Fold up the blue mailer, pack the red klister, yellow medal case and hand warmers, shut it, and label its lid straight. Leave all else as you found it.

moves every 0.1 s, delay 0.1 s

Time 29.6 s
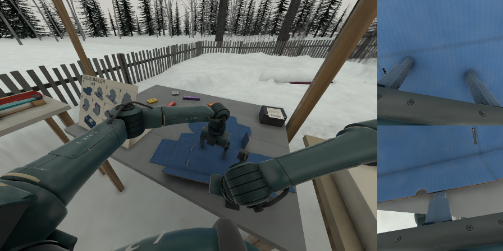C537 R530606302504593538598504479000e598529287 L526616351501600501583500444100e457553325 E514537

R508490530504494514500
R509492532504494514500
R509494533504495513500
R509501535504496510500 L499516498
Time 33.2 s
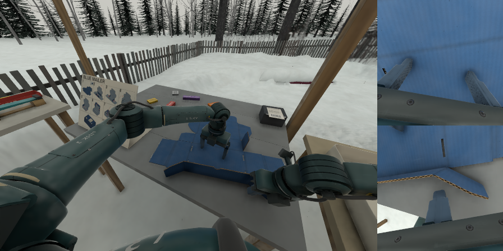C537 R553608300477593530595529486000e629535251 L526616351500600501583500444100e457553325 E514537

R533510511
R529505520500501500500
R521502530e498494506
R513501536e495493518
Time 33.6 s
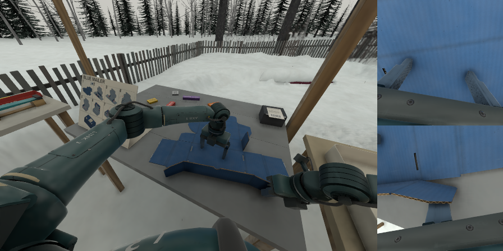C537 R566613303477592532595529486000e633538240 L526616351500600501583500444100e457553325 E514537

R502500538499500500500
R492500536497500501500
R482501532493500502500
R475501526491500503500
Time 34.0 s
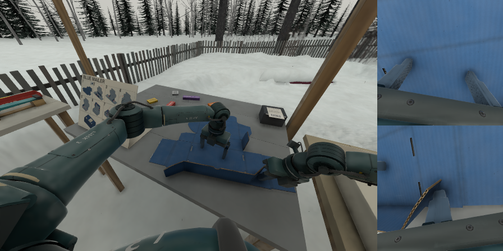C537 R568612318476592530595529485000e629536251 L526616351500600501583500444100e457553325 E514537

R468501516490500503500
R464501507490500503500
R464501496493500502500e481495525
R470500490496500501500e488494515
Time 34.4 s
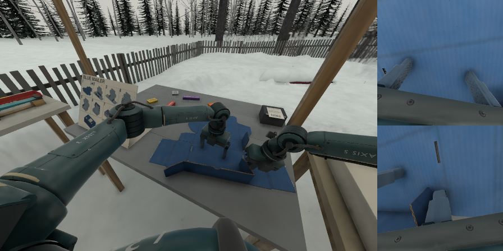C537 R555612325472595516593531481000e620535267 L526616351500600501583500444100e457553325 E514537

R495492494
R521484502
R530476505
R525471505 L498512498499500500460
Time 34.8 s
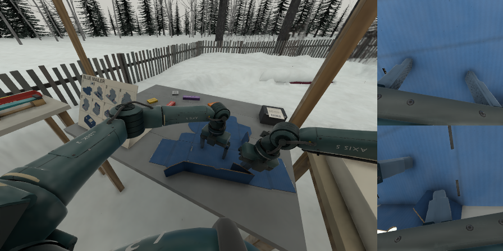C537 R552609323472595513593530480000e619533267 L526616351500600501583500444100e457553325 E514537

R518466504 L497497499499500500460
R512465504500500499540 L493482502499499501460
R499476509498500496540 L483474512500496500460
R486492515497500494540e479486526 L473479519500493500460
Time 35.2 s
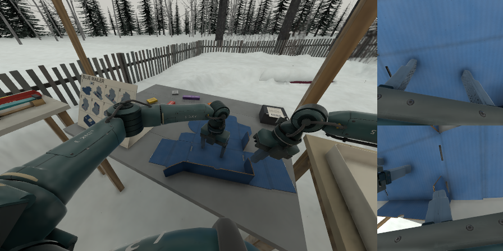C538 R560595324472595513593530480003e623529260 L525613350500600500583500444080e455551325 E514537

R480501520496500493540 L465487525500491500460
R481502521496500492540 L463489527500490500460
R481501520496500492540 L463489527500490500460
R480501520497501492540 L463490528500490500460
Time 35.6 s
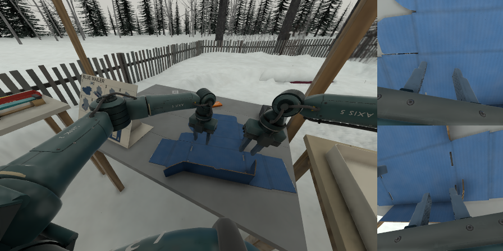C538 R554593331481598508596520479039e613524272 L511605360500600500589500455044e445547326 E514537

R480500521497501492540 L462491527500490500465
R481500520497500492540 L463491526500490500500
R480500520496500492534 L462490527500490500500
R482501519497500493500 L465491526500491500500
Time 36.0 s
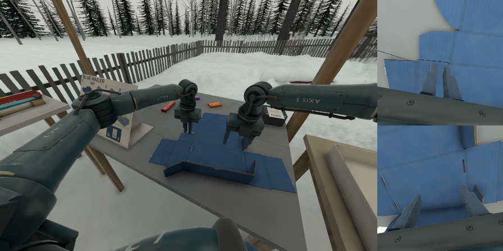C538 R545593340493600503597507478075e598523284 L495601371500600500595500468008e436545326 E514537

R489501512498500496500 L478494516500494500500
L493498505
hold
R500500500
